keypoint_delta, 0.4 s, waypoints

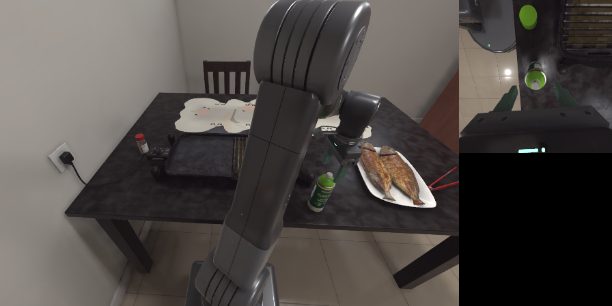R 338 464 464, 0 100 0, -4 0 100, 76. Base. Head 2 40. Camera 671, 0 65 76, 100 0 0

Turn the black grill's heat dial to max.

R432501526524500533476500465 B500500500 E499500
